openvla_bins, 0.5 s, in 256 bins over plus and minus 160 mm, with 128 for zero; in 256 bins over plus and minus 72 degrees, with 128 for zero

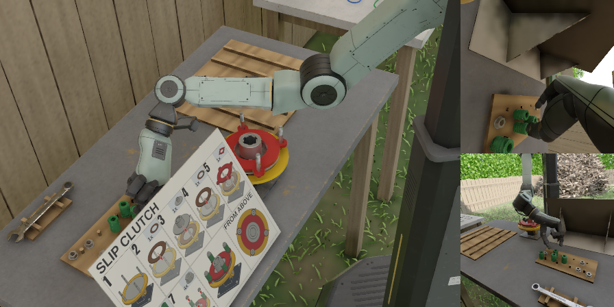R -218 105 1467, -55 69 47, 22 66 -72, 23, tips 19 27 149, 20 86 150, 8 53 89, -13 48 80. Base. Camera 1149, -6 -72 -69

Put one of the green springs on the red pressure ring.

126 145 144 128 129 129 53 128 128 128 128 128 128 128 128 128 128 128 128 128 128 128
